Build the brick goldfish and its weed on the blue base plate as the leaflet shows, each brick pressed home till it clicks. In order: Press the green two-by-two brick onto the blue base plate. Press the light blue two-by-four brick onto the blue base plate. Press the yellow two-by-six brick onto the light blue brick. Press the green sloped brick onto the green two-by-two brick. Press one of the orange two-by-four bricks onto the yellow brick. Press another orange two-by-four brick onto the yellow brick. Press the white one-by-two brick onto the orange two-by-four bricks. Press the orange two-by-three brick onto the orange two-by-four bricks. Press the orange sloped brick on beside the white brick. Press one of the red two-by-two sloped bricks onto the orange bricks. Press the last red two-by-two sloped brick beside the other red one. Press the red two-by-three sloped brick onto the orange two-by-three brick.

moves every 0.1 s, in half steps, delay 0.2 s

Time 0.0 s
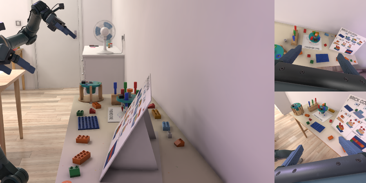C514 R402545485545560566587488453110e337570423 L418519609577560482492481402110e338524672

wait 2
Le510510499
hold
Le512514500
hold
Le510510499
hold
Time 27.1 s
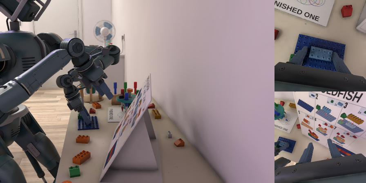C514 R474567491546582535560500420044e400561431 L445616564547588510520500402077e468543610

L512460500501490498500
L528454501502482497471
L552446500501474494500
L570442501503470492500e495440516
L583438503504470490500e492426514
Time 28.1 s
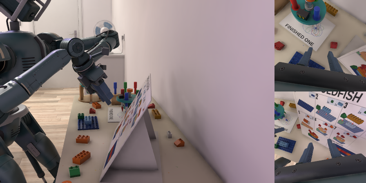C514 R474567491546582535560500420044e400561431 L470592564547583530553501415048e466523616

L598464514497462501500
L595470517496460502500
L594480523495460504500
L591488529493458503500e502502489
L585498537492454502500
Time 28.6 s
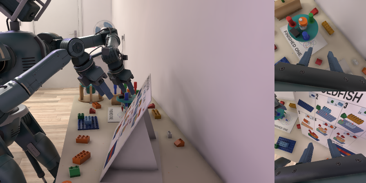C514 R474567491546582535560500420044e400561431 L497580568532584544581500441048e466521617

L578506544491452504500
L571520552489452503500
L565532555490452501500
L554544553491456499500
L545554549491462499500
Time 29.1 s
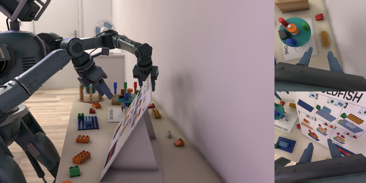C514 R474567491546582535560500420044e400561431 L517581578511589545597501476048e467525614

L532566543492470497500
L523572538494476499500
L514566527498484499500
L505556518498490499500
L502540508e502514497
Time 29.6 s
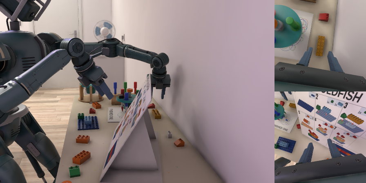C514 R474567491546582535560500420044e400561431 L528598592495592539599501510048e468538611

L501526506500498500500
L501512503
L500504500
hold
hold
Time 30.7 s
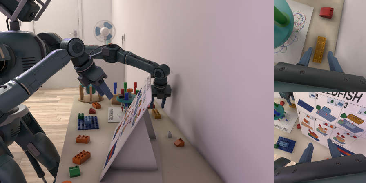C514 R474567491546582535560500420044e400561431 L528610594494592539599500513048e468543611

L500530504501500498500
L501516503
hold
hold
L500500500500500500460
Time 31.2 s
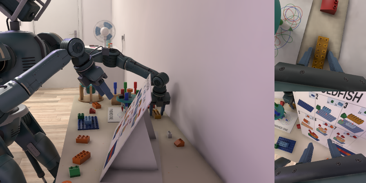C514 R474567491546582535560500420044e400561431 L528618596495592539599500513048e468547610

L500498500500500500460
L500498500500500500460
L500500500500500500467
hold
hold
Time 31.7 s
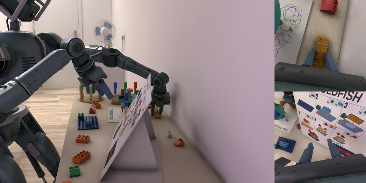C514 R474567491546582535560500420044e400561431 L528618596495592539599500513031e468547611

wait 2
L500480500
L500458500
L498432499
L495416497e502448520
L492400495
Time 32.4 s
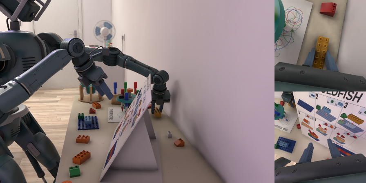C514 R475567491546582535560500420044e400561431 L528614596495592539599499513031e468544612

L485396493502500501500
L477396488503500502500
L469400485503498502500
L460410482506498501500
L451424476506498501500e490448508
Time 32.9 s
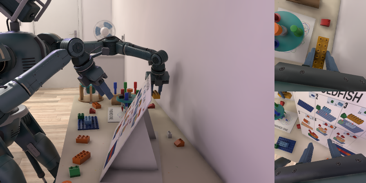C514 R474567491546582535560500420044e400561431 L524588594495592540599499513031e467531617

L444442472506498501500e489440503
L436456470508498503500e485438498
L424474467511498502500e484440492
L416486464511498502500e482442487
L407502463510498504500e487460487
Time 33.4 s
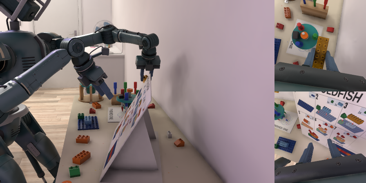C514 R474567491546582535560500420044e400561431 L509569587494589546599499515031e463513619

L402516464510496504500e495482490
L404530466508496503500e500496493
L404536466e503502488
L403542467e505508489
L404544468497498501500e505508489
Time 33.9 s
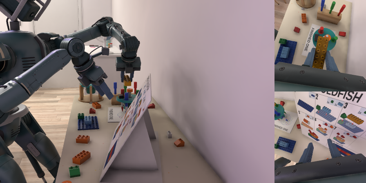C514 R475567491546582535560500420044e400561431 L484572578492584553599499517031e462508616

L404546468493496500500e505508489
L404548468488496500500e505510492
L410550470485498498500e506514490
L415556473484498499500e511526493
L432560476484498499500e514538492
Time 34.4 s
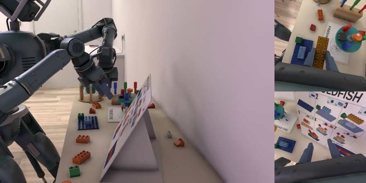C514 R474567491546582535560500420044e400561431 L459584569492587549598499519031e463510612

L450560483487498499500
L469558490
L483554494496500500500
L493540496
L498526499
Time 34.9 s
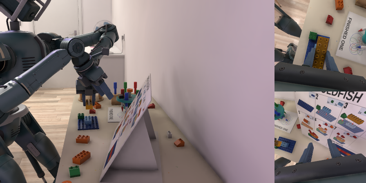C514 R474567491546582535560500420044e400561431 L444600565492592539598500520031e466519609

L500512500
hold
hold
L498510499504500505500
L499522497507500511500
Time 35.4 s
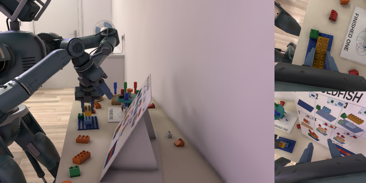C514 R474567491546582535560500420044e400561431 L444605565492592538598500520031e467521608

L499524497509500513500
L500520500507500511500
L500516500
L500510500
L504504498500500500500
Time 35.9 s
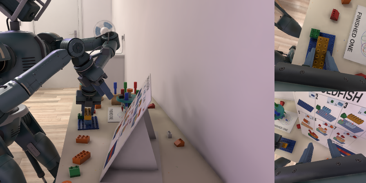C514 R474567491546582535560500420044e400561431 L444609564485589543598507520031e468526605

L507504497
L504508498496500495500
L500510500493500489500
L499516502491500487500e499492502
L499524502492500490500
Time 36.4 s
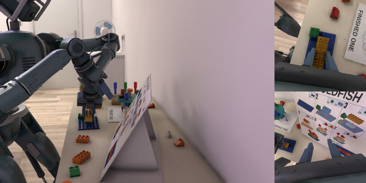C514 R475567491546582535560500420044e400561431 L444611564485589543598506520031e468527605

L500524500
hold
hold
R498506492500492500500 L500510500
R494514480500480500500 L500502500497500501514
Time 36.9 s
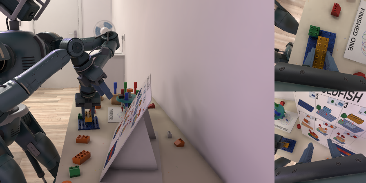C514 R474567491546582535560500420044e400561431 L444612564492592539598500520031e468525605

R487524464500470500500
R480530452500462500504 L500498500
R477536443500456500500 L501480498
R475540437499454502500 L503460499502502501500
R472542435499450502500 L508444517506502501500
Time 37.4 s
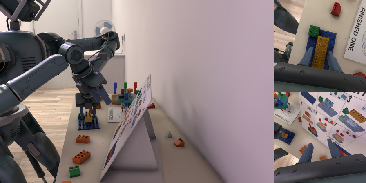C514 R471572484538582543575500434048e393562428 L444612564492592538598500520045e468526606

R470542434497450501500 L517436541511502502500
R470546434497450501500 L523434564515502502500
R471550433497450501500 L527438581520504503500e481460557
R471554433498448499500 L530442592520504503500e476462565
R472556435498450499500 L529448594515504502500e471470576
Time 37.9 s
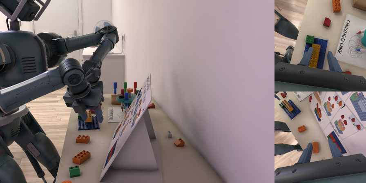C514 R463584465512582555597501477048e386563425 L448596574491588546598500518045e464515617

R472560440498454499500 L528454598511504502500e465482589
R475558446498458499500 L528464598508506503500e460488590
R479554458498464499500e511496502 L532474600502506501500
R485546472497472501500 L534486599497506498500
R491534485497482501500 L541500597488504497500
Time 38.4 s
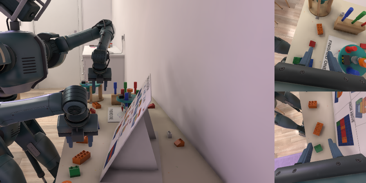C514 R456598450491582556599500516048e388564426 L455584597492583555599500515045e457510636

R495524497 L548512589483504497500
R497514501500496500500 L551520581480504497500
L549524569482504496500
L543524553483504497500
L536522541488504497500
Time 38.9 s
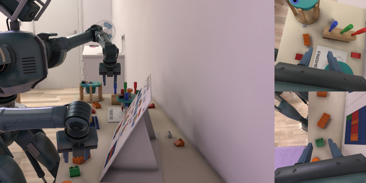C514 R454606447482583553595501531048e389565427 L467585623495590543599501510045e436522666

L525516528491502499500
L515510517494502499500
L507504507
hold
L500500500
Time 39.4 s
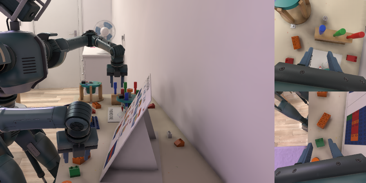C514 R454606447482583553595501531048e389565427 L474590631497594534600500508045e430526671

hold
R500502500
R493516503500498500500
R490532505500496500500
R487544509500496500500
R491548511
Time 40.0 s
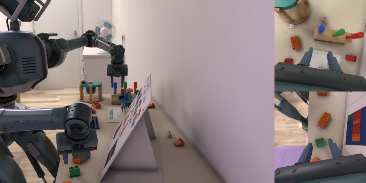C514 R452609447481583553595501532048e388566427 L474590631498594534600500508045e430527671

R494542510
R497530508
R500514504
hold
hold
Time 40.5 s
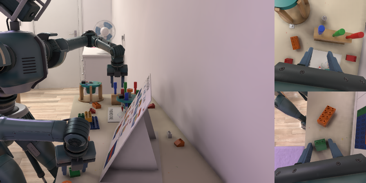C514 R451618449481583553594501533048e387569428 L474590631498594534600500508045e430527671

R500500500500500500460
R500500500500500500460
R500500500500500500460
R500500500500500500465
hold
hold
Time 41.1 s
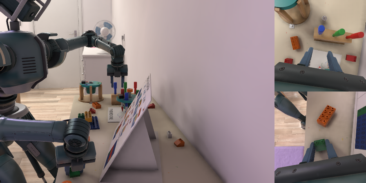C514 R451618449481583553594501533031e387569428 L474590631498594534600500508045e430527671

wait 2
R499484502
R497466508
R497454527
R494452551503502499500
R490452576504504500500
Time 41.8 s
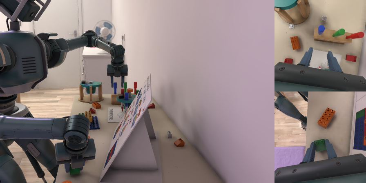C514 R451615450481583553594501533030e387568428 L474590631498594534600500508045e430527671

R485452595
R485456604503504502500
R484462605505504503500
R483466610506504501500
R485468611
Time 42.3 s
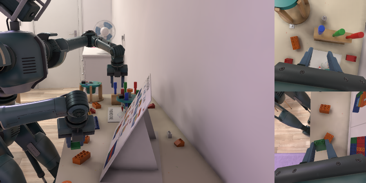C514 R448602473482582555595500530030e386568427 L474590631498594534600500508045e430527671

R485474611503502502500
R485478611503504502500
R484480613
R484482613501504498500
R484488613
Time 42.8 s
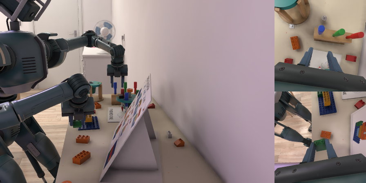C514 R444595500483580557596501528030e392571431 L474590631498594534600500508045e430527671

R485494611500504500500
R485498611500504500500
R484500613500504500500
R482504611498504499500
R483508610498504499500
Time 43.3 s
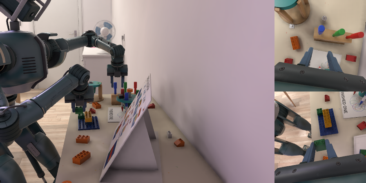C514 R440593530485580558597500525030e406576444 L474590631498594534600500508045e430527671

R483514610498504499500
R483518607498504499500
R484524601497504498500
R485528592497504498500
R488532575
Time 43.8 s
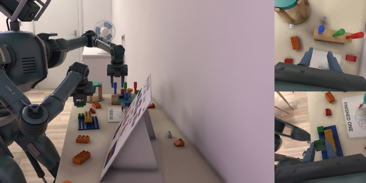C514 R436596560487582556598500521030e419580464 L474590631498594534600500508045e430527671

R490532553500502500500
R496530528
R498524511500502500500
R499512502
hold
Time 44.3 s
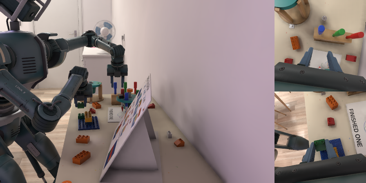C514 R433604578489583555598500519030e422583479 L474590631498594534600500508045e430527671

R501500498
hold
R500502500497500501500
R500512500492500505500
R498522499487498509500
R499526497487498509500
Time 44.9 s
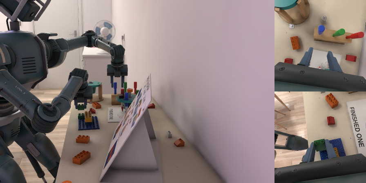C514 R433606578489584554598501519030e422584479 L474590631498594534600500508045e430527671

R500522500490500505500
R500516500493500503500
R502512501
R503506502499500502500
R504504505500500500500
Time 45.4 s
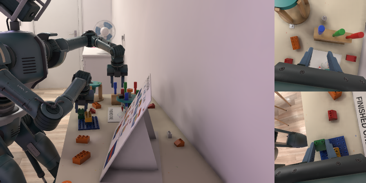C514 R433611578484587546598508519030e423583482 L474590631498594534600500508045e430527671

R502506504507500497500
R500506500511500493500
R499512497513500491500
R498518496509500494500
R499518497
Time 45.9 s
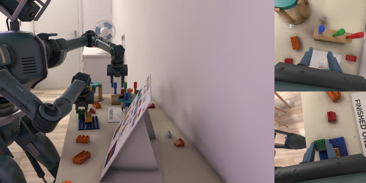C514 R433612578486585551598504520030e422584481 L474590631498594534600500508045e430527671

R499514497
R499514497497500501500
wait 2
R499508497e493508503
R500504500497500501514
R500502500
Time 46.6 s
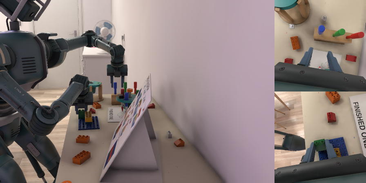C514 R433613578489583554598501519030e420586479 L474590631498594534600500508045e430527671

hold
hold
R500496500
R502484497
R501470491500502500500
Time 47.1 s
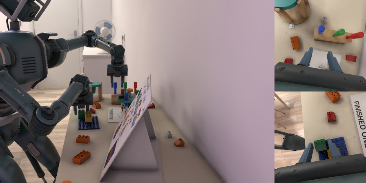C514 R433613578488584553598501519044e420586479 L474590631498594534600500508045e430527671

R503464480500504500500
R505462465502508501503
R508462441503512499500
R509464421503514499500
R513470407502516501500
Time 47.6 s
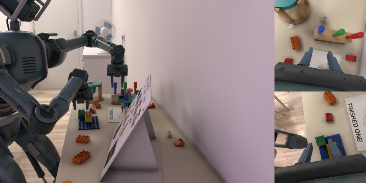C514 R434604573491583555599501515047e421584476 L474590631498594534600500508045e430527671

R515474401502518501500
R517480397500518500500
R516482395500516500500
R519486394500516500500
R519490394500516500500
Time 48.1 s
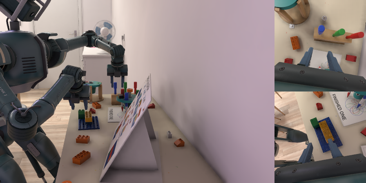C514 R438597547500582557600500499047e412580454 L474590631498594534600500508045e430527671

R521494395500516500500
R523496396500516500500
R523500396500516500500
R522504393500516500500
R522508393499516502500
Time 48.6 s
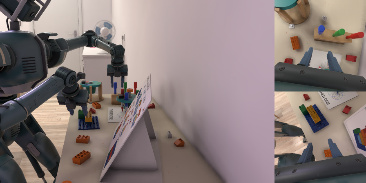C514 R443594518509582556599500484047e395574434 L474590631498594534600500508045e430527671

R524510394497516501500
R524514394497516501500
R522518398497518501500
R519524406497518501500
R518526419497516501500
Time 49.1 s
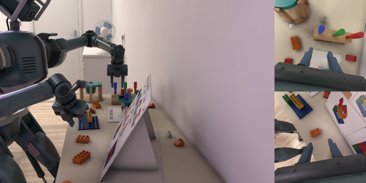C514 R449597490516583554595501470047e377566424 L474590631498594534600500508045e430527671

R516526437497512501500
R511526455497510501500
R508524476
R504522493498504499500
hold
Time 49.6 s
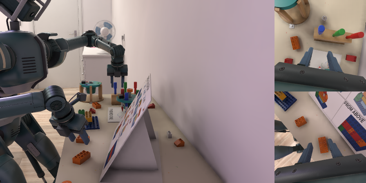C514 R453604472522584550591500459047e369563422 L474590631498594534600500508045e430527671

R499504502500500500500
hold
R500500500
R502502501
R504516505
R505532508
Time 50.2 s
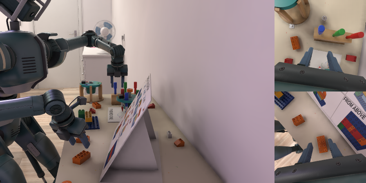C514 R453606472523584549591500458047e369563422 L474590631498594534600500508045e430527671

R505544510
R507548511
R505540510
R503530507
R501516503
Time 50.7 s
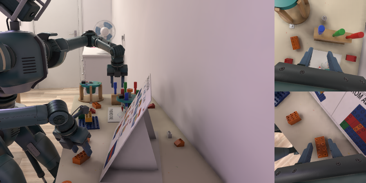C514 R454615474523584549591500458047e371567423 L474590631498594534600500508045e430527671

hold
hold
R500500500500500500460
R500500500500500500460
R500500500500500500460
R500500500500500500464
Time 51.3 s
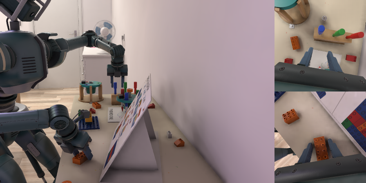C514 R454618475523584549591500458045e371569424 L474590631498594534600500508045e430527671

hold
hold
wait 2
R500484500
R500468504500498500500
R499458521500492500500
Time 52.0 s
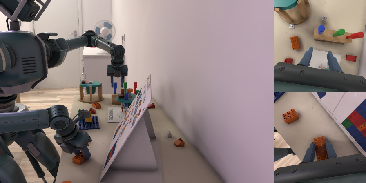C514 R454618475523584549591500458030e371569424 L474590631498594534600500508045e430527671

R497456543500488500500
R494454567503484499500
R490454584503480499500
R489458592503478499500
R491460598503478499500
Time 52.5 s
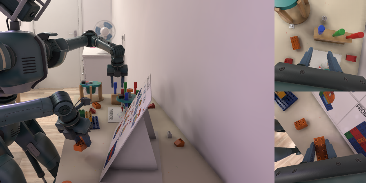C514 R454608483519584551594500465030e375568425 L474590631498594534600500508045e430527671

R490466600503480499500
R488468601503480499500
R488472601502480501500
R488476601500482500500
R487482603500482500500
